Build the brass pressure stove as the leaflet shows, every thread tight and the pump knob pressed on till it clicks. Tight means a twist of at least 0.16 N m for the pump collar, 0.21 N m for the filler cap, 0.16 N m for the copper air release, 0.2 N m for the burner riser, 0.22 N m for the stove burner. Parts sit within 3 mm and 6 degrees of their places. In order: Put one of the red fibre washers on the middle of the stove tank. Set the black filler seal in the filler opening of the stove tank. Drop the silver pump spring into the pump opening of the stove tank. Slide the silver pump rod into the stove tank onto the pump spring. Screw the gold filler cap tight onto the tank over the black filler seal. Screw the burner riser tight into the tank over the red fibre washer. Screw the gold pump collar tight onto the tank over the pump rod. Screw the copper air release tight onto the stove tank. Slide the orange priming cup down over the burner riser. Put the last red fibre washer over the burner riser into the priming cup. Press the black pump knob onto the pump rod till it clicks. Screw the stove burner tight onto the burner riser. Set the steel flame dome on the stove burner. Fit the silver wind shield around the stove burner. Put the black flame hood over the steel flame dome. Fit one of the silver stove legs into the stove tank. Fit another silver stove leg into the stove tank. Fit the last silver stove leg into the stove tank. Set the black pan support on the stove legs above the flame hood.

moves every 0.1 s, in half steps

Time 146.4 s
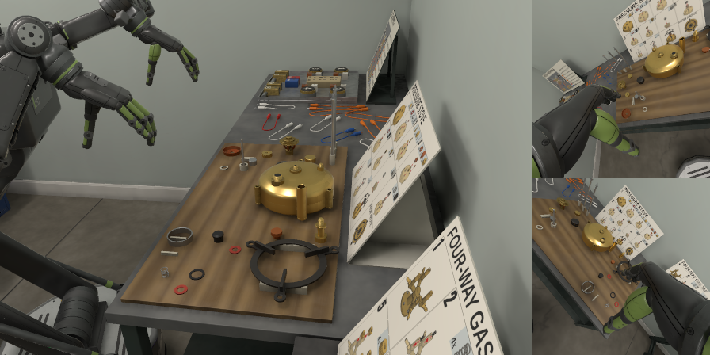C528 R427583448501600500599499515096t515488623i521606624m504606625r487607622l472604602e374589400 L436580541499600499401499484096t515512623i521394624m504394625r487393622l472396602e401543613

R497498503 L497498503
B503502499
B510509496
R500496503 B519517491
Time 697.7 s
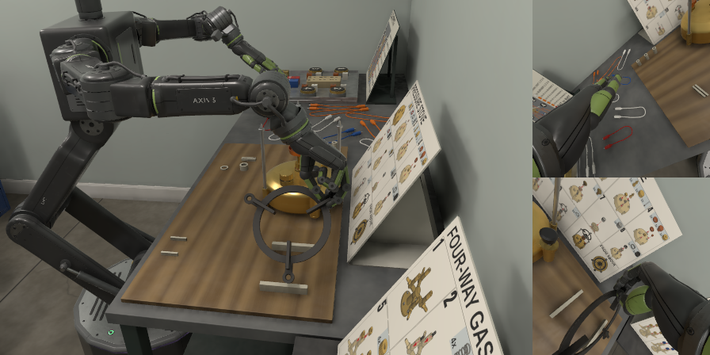C528 R520612433491599485599510509000t516551617i525560625m504564626r490543556l478542551e427560448 L486606606495600500402495519029t555396574i527356597m505347602r482355597l460377585e440572683

R498508523486472504500
R497510521486472504500
R494512519486472504500
R493514520483472504500
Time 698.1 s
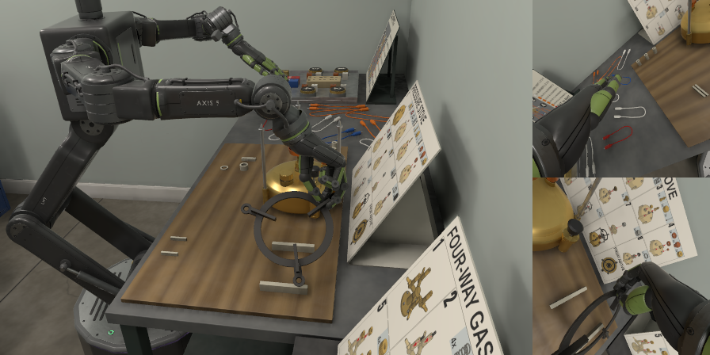C528 R520616436494596472594515531000t516551617i525560625m504564626r490543556l478542551e427562448 L486606606494600500402495519029t555396574i527356597m505347602r482355597l460377585e440572683

R493514520482474502500
R491516519480474501500
R490518520480474498500
R488522519480476498500
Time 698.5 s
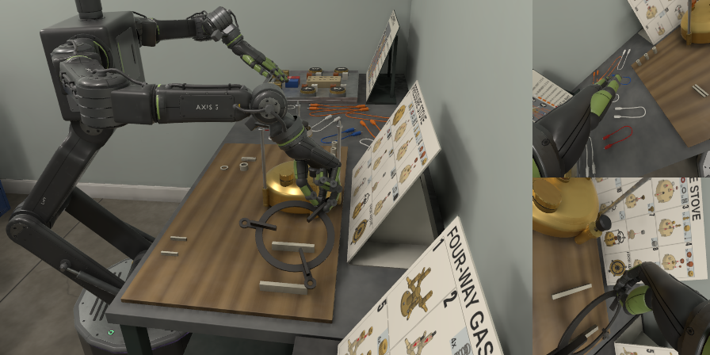C528 R518620440501591458586520546000t517552616i525559625m504563626r490543556l478542551e425563447 L486606606494600500402495519029t555396574i527356597m505347602r482355597l460377585e440572683

R488522516477478498500t501504498
R490526515476478497500
R490528515474480496500e488504495
R490532515473484494500e493502496
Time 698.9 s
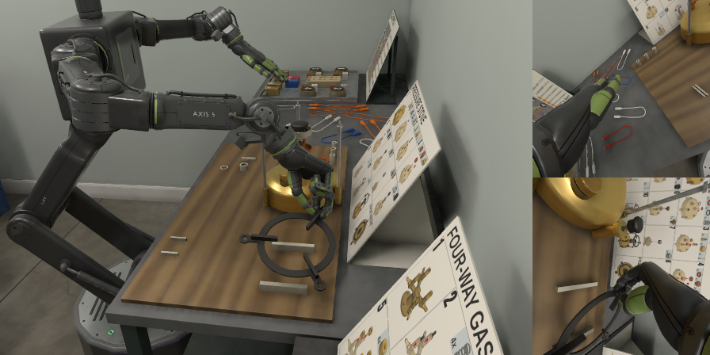C528 R517627441512582443579527555000t517552616i525559625m504563626r490543556l478542551e422564445 L486606606494600500402495519029t555396574i527356597m505347602r482355597l460377585e440572683

R494534513471490493500
R496536510473494492500
R499532510474498493500
R499526507478500494500
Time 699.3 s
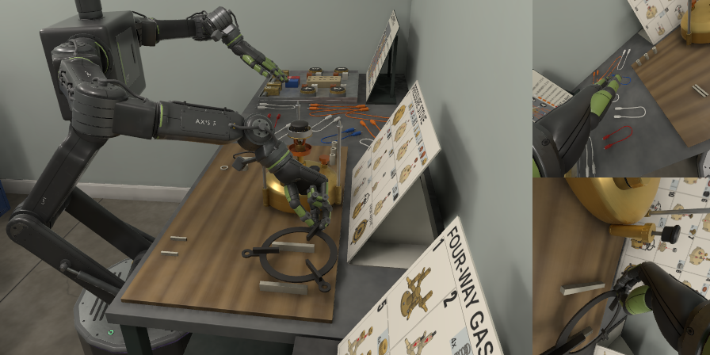C528 R517634443518569430579532552000t517552616i525559625m504563626r490543556l478542551e422566445 L486606606494600500402495519029t555396574i527356597m505347602r482355597l460377585e440572683

R499516504486500495500
hold
hold
R497494503497500500500
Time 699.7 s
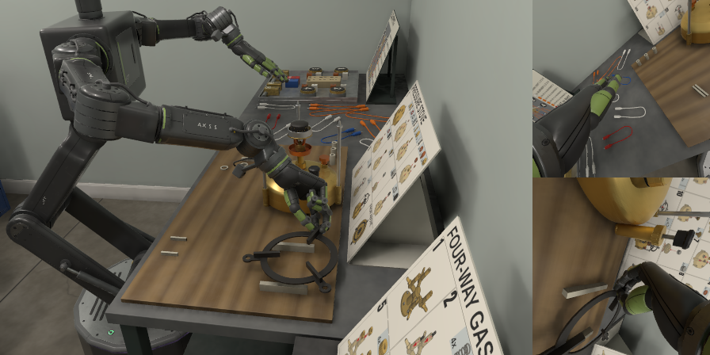C528 R517636442519566427580533551000t517552616i525559625m504563626r490543556l478542551e423568446 L486606606495600500402495519029t555396574i527356597m505347602r482355597l460377585e440572683

hold
hold
hold
R500498503497500503500
R502502504496500504500
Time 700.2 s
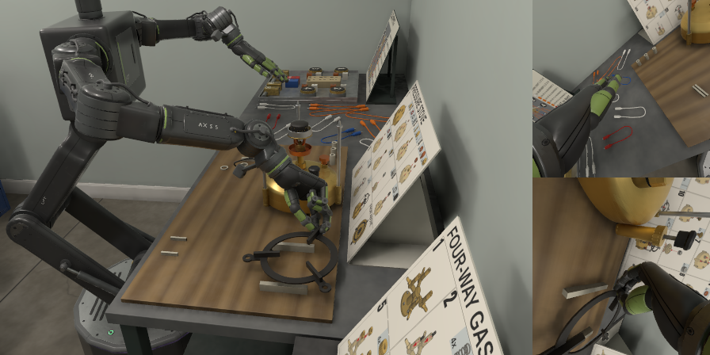C528 R517637443519565426579534550000t517552616i525559625m504563626r490543556l478542551e423568446 L486606606495600500402495519029t555396574i527356597m505347602r482355597l460377585e440572683

R502504504496500504500
R502504504495500506500
R502504504496500507500
R500504506498500506500
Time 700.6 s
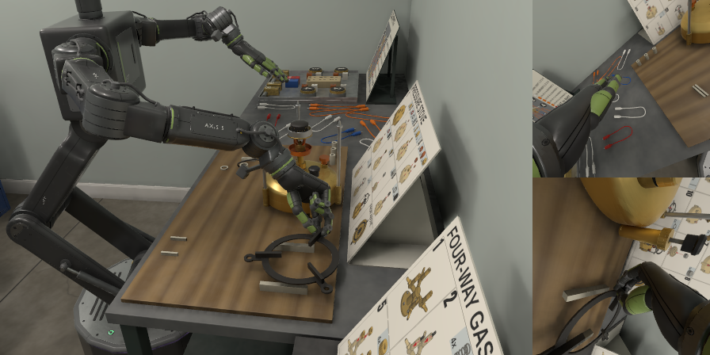C528 R518638443516565425578538550000t517552616i525559625m504562626r490543556l478542551e426568448 L486606606494600500402495519029t555396574i527356597m505347602r482355597l460377585e440572683

R500506503496500504500
R502506504496500504500
R499506504
R497504503
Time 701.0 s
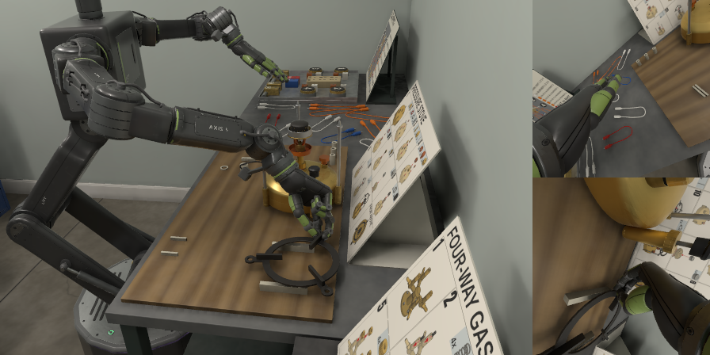C528 R518640443514564425577540549000t517552616i525559625m504562626r490543556l478542551e428569449 L486606606494600500402495519029t555396574i527356597m505347602r482355597l460377585e440572683

R497506503
R497506503
R499506501
R499504501
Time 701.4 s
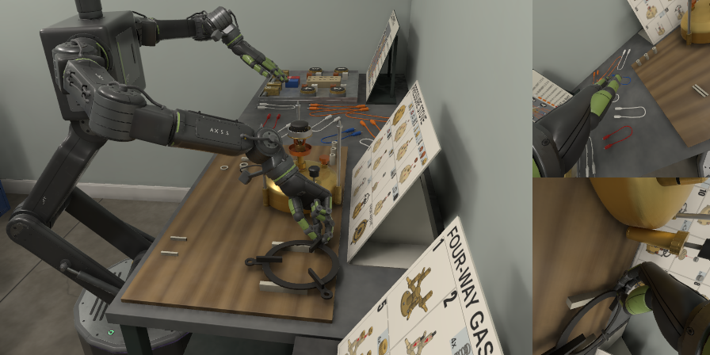C528 R518643443514564424577541549000t517552616i525559624m504562626r490543556l478542551e428570449 L486606606495600500402495519029t555396574i527356597m505347602r482355597l460377585e440572683

R499502501t501508497i496486495m502481491
R499496501
Ri496486495
Rm500481491
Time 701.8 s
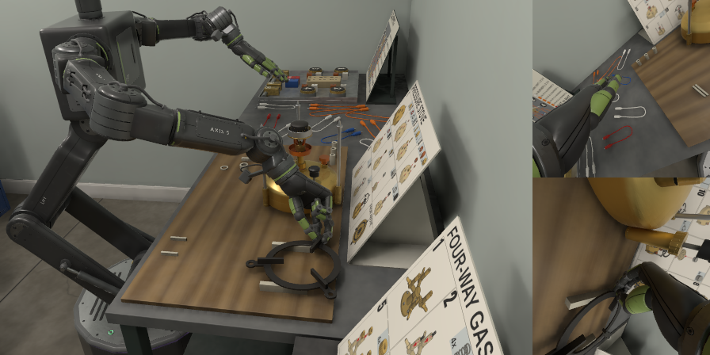C528 R519642444514564424577541549000t518551617i525556624m505562627r490543556l478542551e429570449 L486606606495600500402495519029t555396574i527356597m505347602r482355597l460377585e440572683

R496498502t499504499i496491497m500483492
Rt499500501i497493498m501486494r500500501l500500501
Rt499495503i498496499m502489495r500499502l500499502
R499496501t498490504i499499499m502492496r500499503l501499503
Ri498499500r500499503l501499503
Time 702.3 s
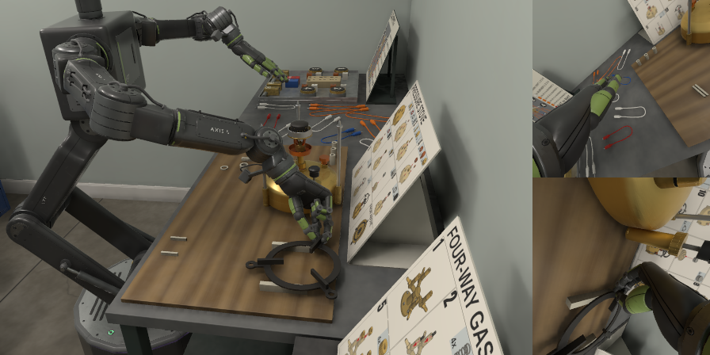C528 R518642444514564424577541549000t517548619i525555625m505561628r490542558l478541553e429570449 L486606606495600500402495519029t555396574i527356597m505347602r482355597l460377585e440572683

Rr500499503
Rl500499502
R497498500i499499500m501492496r500499502
Rt500497501i499501500m501494497r500500502l500500502
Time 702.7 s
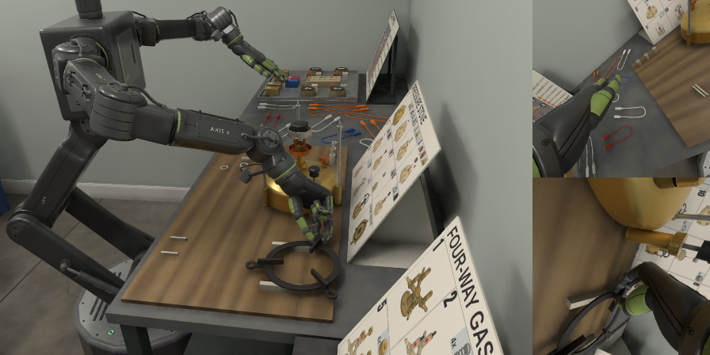C528 R518642444514564424577541549002t516541622i525555625m505561628r490541561l478539556e429570449 L486606606495600500402495519029t555396574i527356597m505347602r482355597l460377585e440572683

R499500499t499493502i500505500m501499497r500499503
Rt499490502i499508501m501502498r500499503l500500502
R499500499500498500500i499509501r500500502
Ri499508501m501500497r500500502l500500502
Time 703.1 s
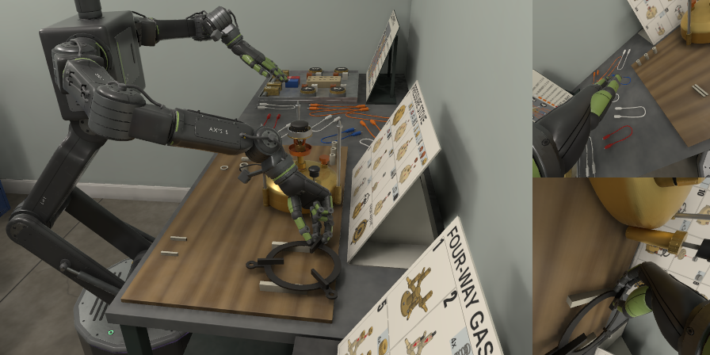C528 R518642443515564425577541549015t515532624i525558624m505565627r490540565l478540558e428570449 L486606606495600500402495519029t555396574i527356597m505347602r482355597l460377585e440572683

Ri499508501m502498497
Ri499508502l501500501
Ri499509502m503496497
R500498506i498509502m503495496
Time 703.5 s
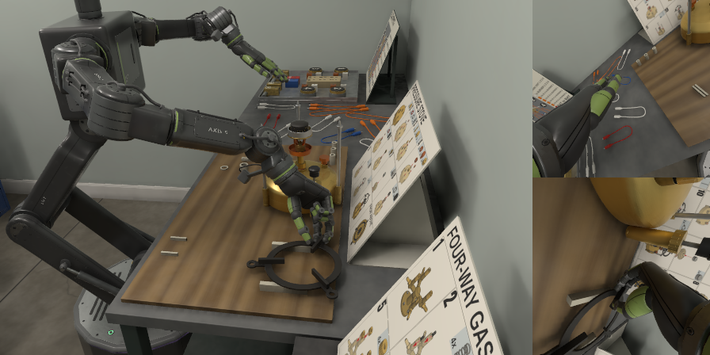C528 R518642443515564425577541550018t515531624i524560624m504567627r490540566l479540559e428570449 L486606606495600500402495519029t555396574i527356597m505347602r482355597l460377585e440572683

R499492507i498510502m503494496
R499488507m503492495
R499486507i497509502m502489495
R498482506m502487494
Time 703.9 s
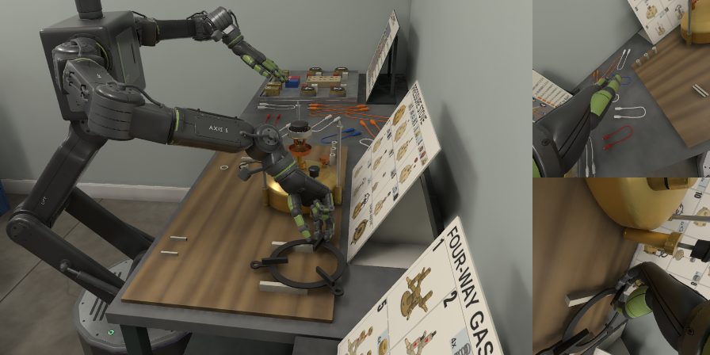C528 R518641444515564425576541550022t515531624i525564625m505571627r490540566l479540559e428569449 L486606606494600500402494519029t555396574i527356597m505347602r482355597l460377585e440572683

R498480506m502485494
R498482506i496506501m502483493
R498484506i496505501m502481492
Rm502480492
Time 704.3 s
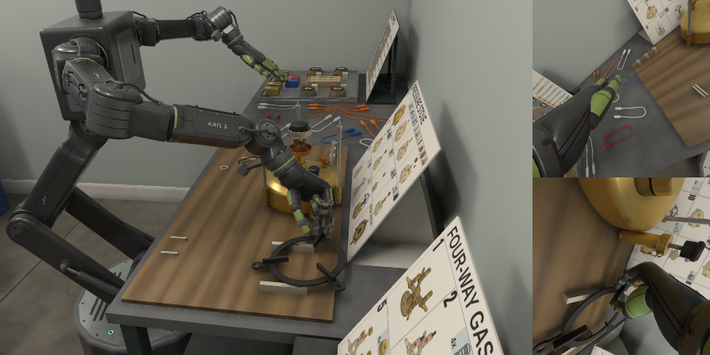C528 R518638445515564425577541550023t515531624i525566626m505572627r490540566l479540559e427568448 L486606606495600500402495519029t555396574i527356597m505347602r482355597l460377585e440572683

R499492501i496504501m502478491
R499494501i495503500m501477490
Rm501477489
Ri495503500m501476489
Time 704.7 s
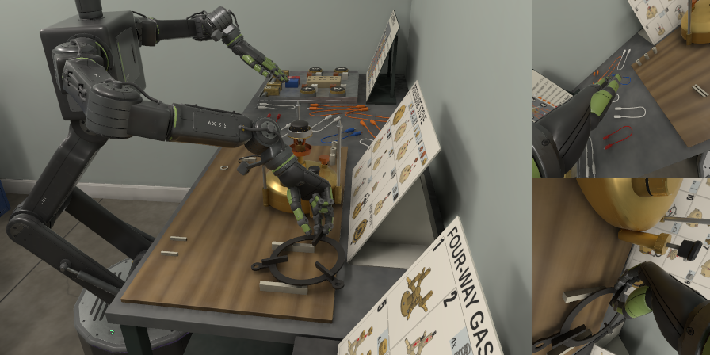C528 R518638445515564425577540550021t515531624i525565626m505569627r490540566l479540559e427568448 L486606606495600500402495519029t555396574i527356597m505347602r482355597l460377585e440572683

Rm501476488
Ri495503501
R492494503m501476487
R485494502i494503500m500475487
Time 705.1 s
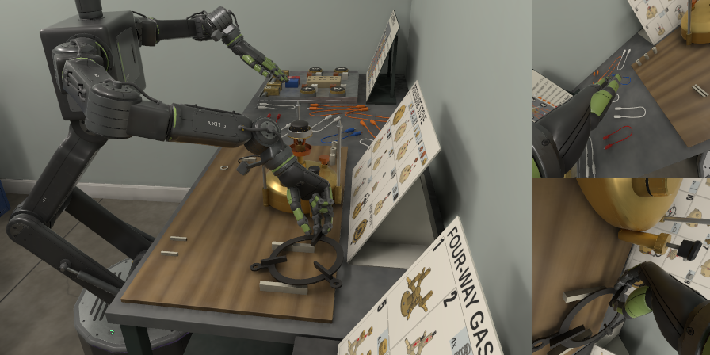C528 R518638445515564425577540550020t515531624i525563626m505568627r490540566l479540559e427568448 L486606606494600500402495519029t555396574i527356597m505347602r482355597l460377585e440572683

R482496502m500475486
R482496502m500475486
R480496504
R479496503i494505501m501477486
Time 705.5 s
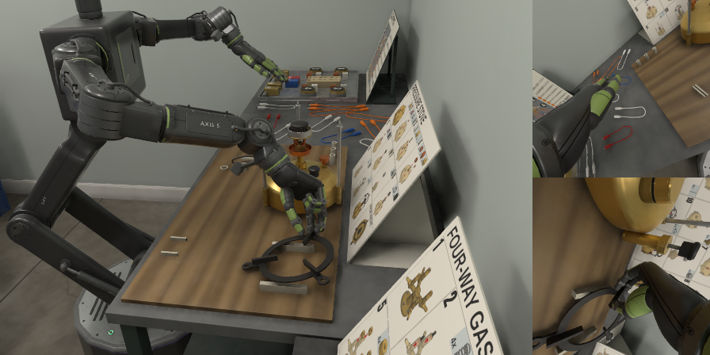C528 R514637445515564425577540550018t515531624i524562625m504564626r490540566l479540559e424568446 L486606606495600500402495519029t555396574i527356597m505347602r482355597l460377585e440572683

R479498503
R482500502
R483506504
R485510502i496507501
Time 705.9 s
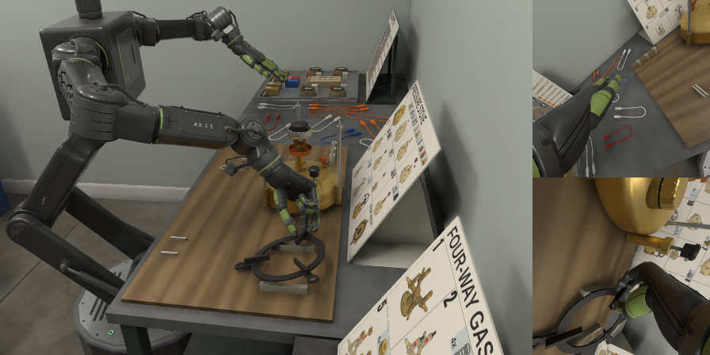C528 R511638445515564425577540550016t515531624i522561625m502562625r490540566l479540559e421568445 L486606606495600500402495519029t555396574i527356597m505347602r482355597l460377585e440572683

R490512502
R494512500i497509502
R497508500i497510502m503480487
Ri497511502m503480487
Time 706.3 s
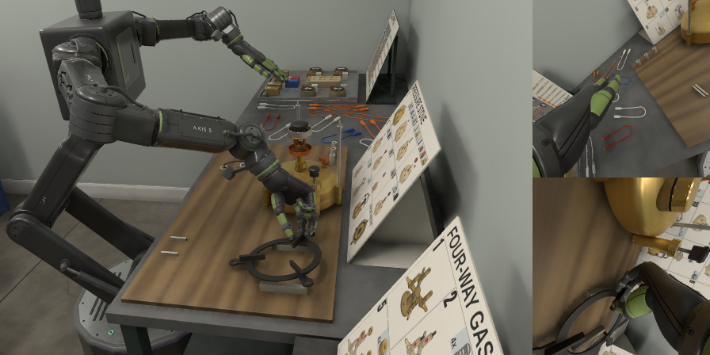C528 R509641445515564425577541550015t515531624i522559624m501562625r490540566l479540559e421569445 L486606606494600500402495519029t555396574i527356597m505347602r482355597l460377585e440572683

Ri497513503
Ri498514503m506482488
Ri499515503m506483488
Ri499516503
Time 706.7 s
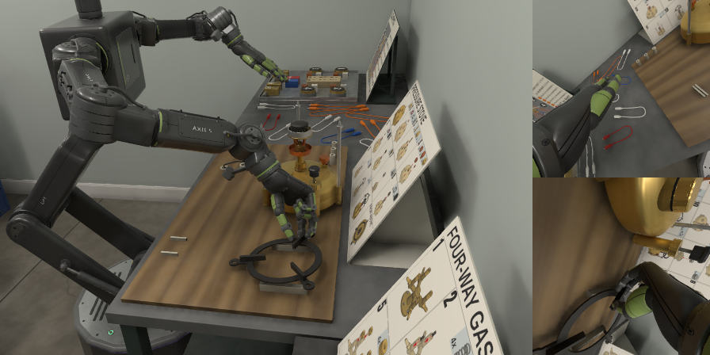C528 R509641445515565425576541550017t515531624i523561624m503565626r490540566l479540559e421569445 L486606606495600500402495519029t555396574i527356597m505347602r482355597l460377585e440572683

Ri498515503
R497498500
Ri498515503
Ri497516503m501477486
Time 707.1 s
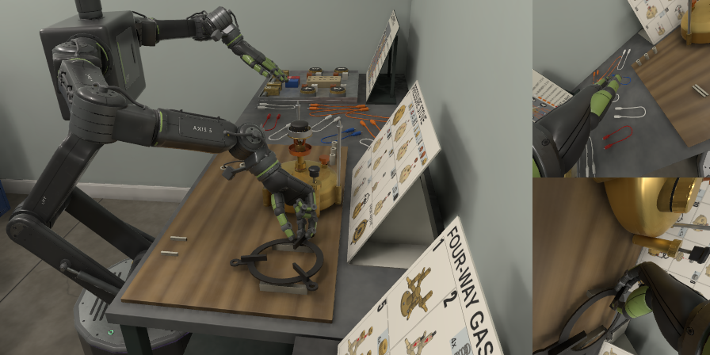C528 R509641445515565425577541550018t515531624i524561625m504566626r490540566l479540559e421569445 L486606606495600500402495519029t555396574i527356597m505347602r482355597l460377585e440572683

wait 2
Ri497517503m501476485
hold
Ri497518503
Re497518500
Rm501475485e490530499
Ri496519503e490532499
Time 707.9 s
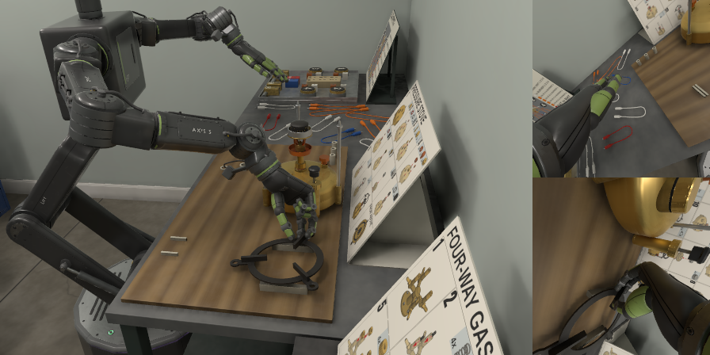C528 R509641445514565425576541550018t515531624i524561625m504566626r490540566l479540559e420572445 L486606606495600500402495519029t555396574i527356597m505347602r482355597l460377585e440572683

Re492528500
Re493530502
Ri496520503m500474484e490530502
Re490530502
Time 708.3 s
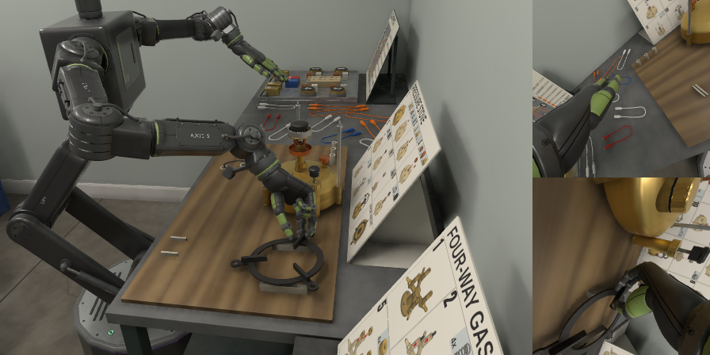C528 R509641445514565425577541550018t515531624i524561625m504566626r490540566l479540559e418578445 L486606606495600500402495519029t555396574i527356597m505347602r482355597l460377585e440572683

Ri496520503e492530503
Re490534505
Ri494521502m499472483e492532506
R500498497500500503500e498522506
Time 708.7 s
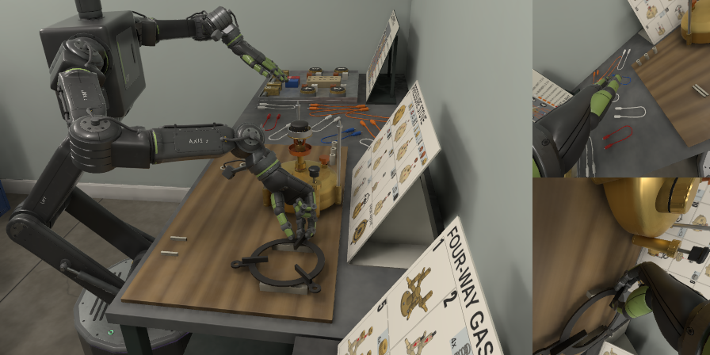C528 R509641446514565425577541550019t515531624i525562625m505567627r490540566l479540559e417584446 L486606606495600500402495519029t555396574i527356597m505347602r482355597l460377585e440572683

R500496494509498511500e510510506
R502494494515498519500i493521502
R505492494518498522500i493521502
R505490497521498521500i492521502m498471483
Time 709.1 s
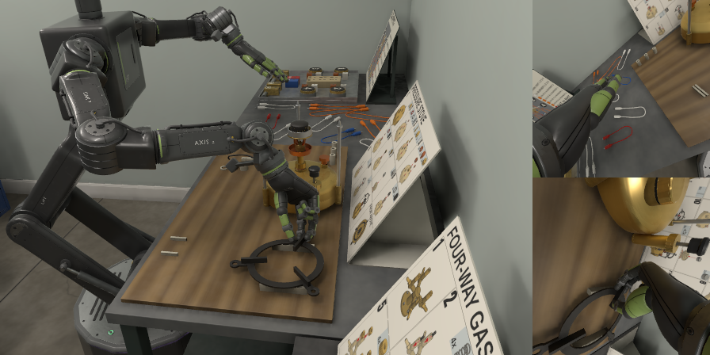C528 R509641445507572431572545554019t515531624i525563625m505566626r490540566l479540559e420585448 L486606606495600500402495519029t555396574i527356597m505347602r482355597l460377585e440572683

R505490497521498521500
R504492498520496523500
R504494498520496523500i491519502
R505494497521498521500
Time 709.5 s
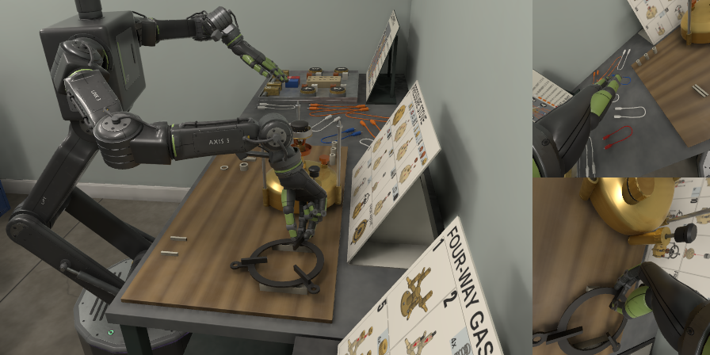C528 R510640444493583445561547564017t515531624i525564626m506561624r490540566l479540559e428584452 L486606606495600500402495519029t555396574i527356597m505347602r482355597l460377585e440572683

R505494497521498521500
R504494496521498521500m497479487
R504496496520498520500i490519501m497481488
R503498497522498511500m498484489
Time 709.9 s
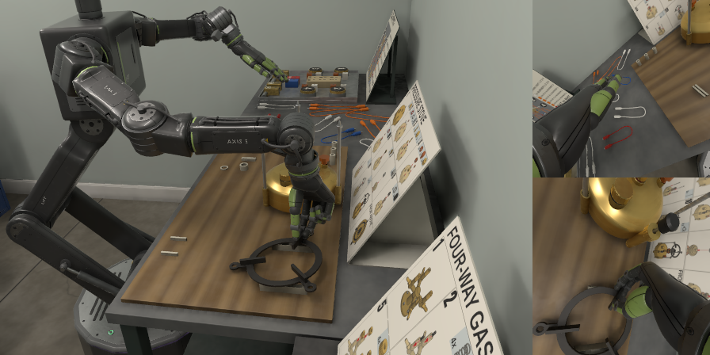C528 R511639443479589460551545573012t515531624i524563626m506551619r490540566l479540559e441582462 L486606606495600500402495519029t555396574i527356597m505347602r482355597l460377585e440572683

R500500497524500497500m499490494
R497504492523500486500m500496499
R492504488523500483500i501502500m502514509
R494504489524502482500i503499500m501518510
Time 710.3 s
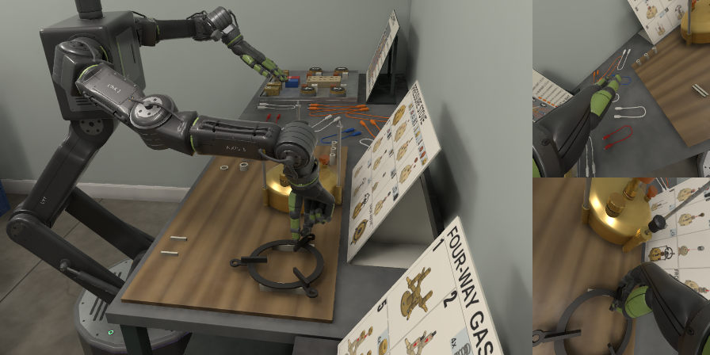C528 R511639443484596477553528581015t515531624i518577627m506545616r490540566l479540559e443581463 L486606606495600500402495519029t555396574i527356597m505347602r482355597l460377585e440572683

R494502495524502482500i503495499m501518508
R494498495524500482500i502492499m500511505
R494496495524500482500i503490499m500509504
R494498495527500481500t500502500i503496499m500504503
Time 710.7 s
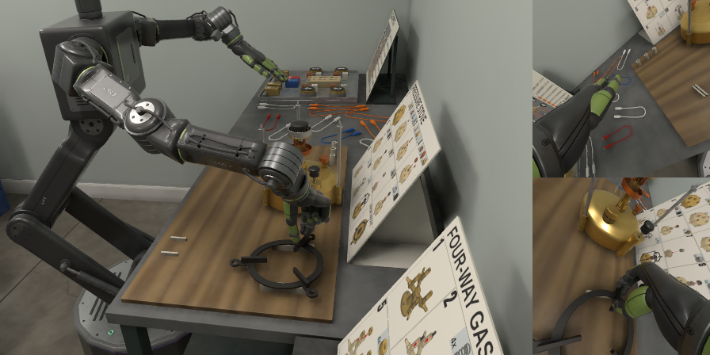C528 R511639443498600497555504583019t515531624i521569626m506561624r490540566l479540559e440582461 L486606606495600500402495519029t555396574i527356597m505347602r482355597l460377585e440572683

R493498496526500483500t501507498i502496498m500499500r500500498l500500498e522476520
R493498502520502486500t500499500i501496499m500501500r499500500l500499500e519480514
R495500503509500492500r500500501
Rt499495502i500498501r500500501l500500501
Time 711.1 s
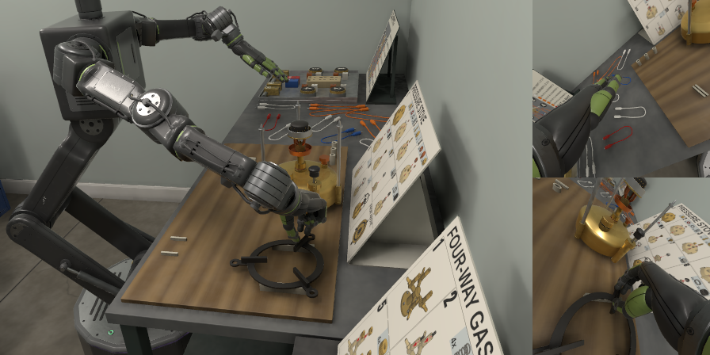C528 R511639443508599512555486583016t515533623i524564625m506563625r490540566l479539559e444578464 L486606606494600500402495519029t555396574i527356597m505347602r482355597l460377585e440572683

Rt500496501
Rt500496501
hold
Rt500496501
Rt500495501
hold
R497498500497502503500e509494505
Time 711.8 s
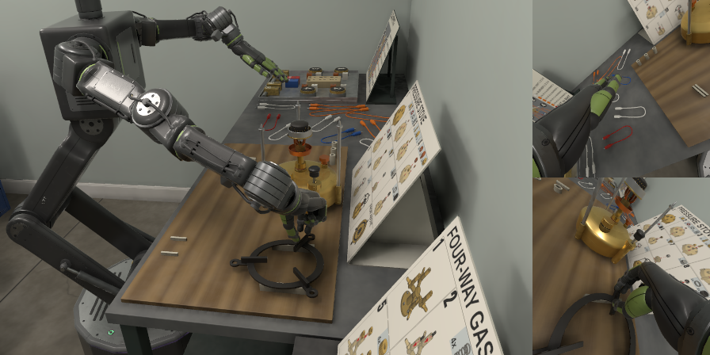C528 R511639443508599512554486583017t515532624i523563626m506564625r490540566l479539559e444578464 L486606606495600500402495519029t555396574i527356597m505347602r482355597l460377585e440572683

R501490499493502505500t500495501e518480510
R507482498489502509500t500495501e503490500
R507482504486500509500t500499500e473526479
R502486507484500509500t500503500e463538472
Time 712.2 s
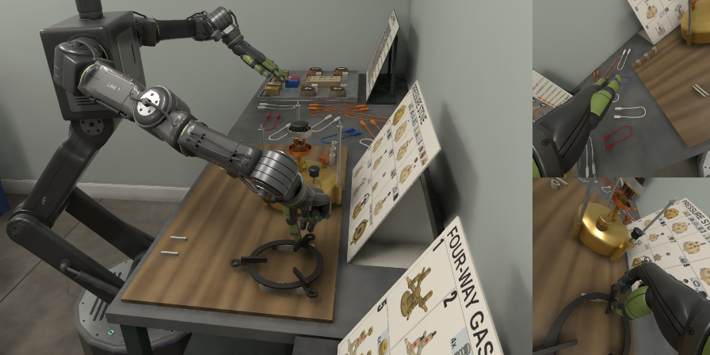C528 R512636443503600505556495583022t515527625i523563626m506564625r490540566l479539559e444578463 L486606606494600500402495519029t555396574i527356597m505347602r482355597l460377585e440572683

R502490513485502511500
R503490508489502506500
hold
hold
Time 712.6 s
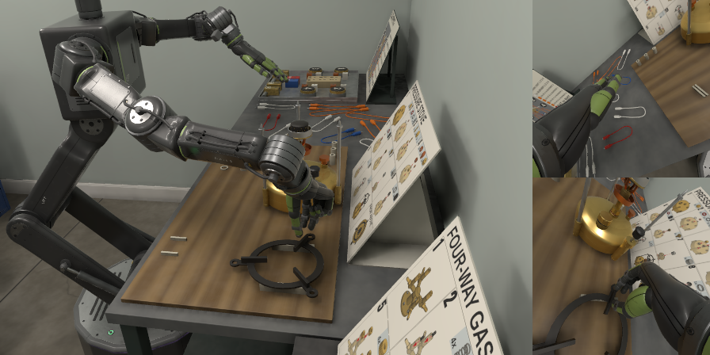C528 R513635444497600497556504583019t515530625i523563626m506564625r490540566l479539559e441581461 L486606606494600500402495519029t555396574i527356597m505347602r482355597l460377585e440572683

hold
hold
hold
Rt500493499i500508499m500507500
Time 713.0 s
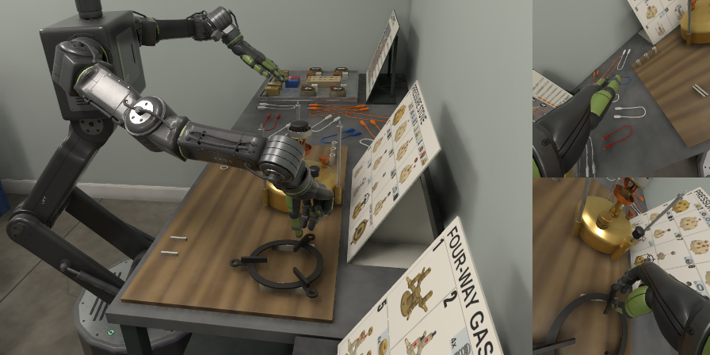C528 R513635443498600497556504583018t515530625i523563626m506564625r490540566l479539559e441581461 L486606606495600500402495519029t555396574i527356597m505347602r482355597l460377585e440572683

Rt500481499i500520499m500519500
Rt500470500i500529500m500525501
Rt500471500i500527500m500528500
Ri500517500
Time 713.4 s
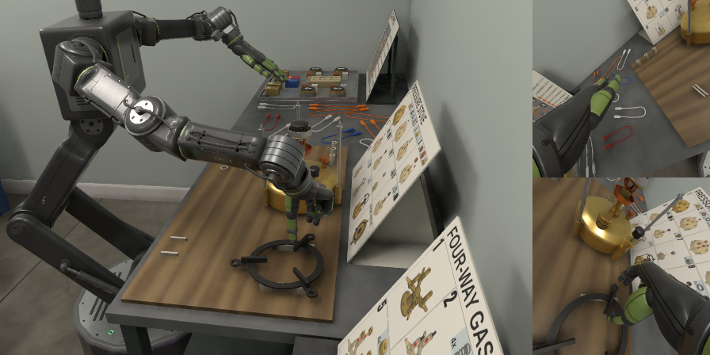C528 R513635443498600497556504583066t515506625i524588626m506586626r490540566l479539559e441581461 L486606606495600500402495519029t555396574i527356597m505347602r482355597l460377585e440572683

hold
hold
hold
R497500503
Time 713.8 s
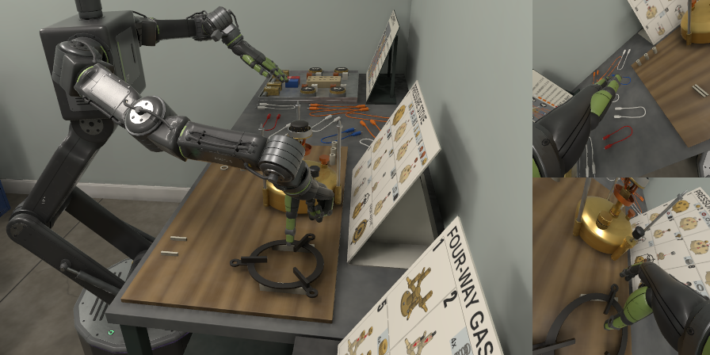C528 R513635443498600497556504583091t515494624i524600625m506600625r490540566l479539559e441581461 L486606606495600500402495519029t555396574i527356597m505347602r482355597l460377585e440572683

R497512503
R497524503
R497528503
R497524503
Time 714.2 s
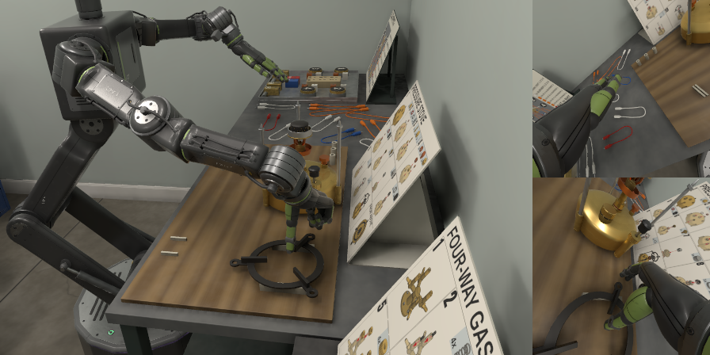C528 R513641444498600497556504583091t515494624i524600625m506600625r490540566l479539559e443581463 L486606606495600500402495519029t555396574i527356597m505347602r482355597l460377585e440572683

R497516503
R497510503
R497504503
hold
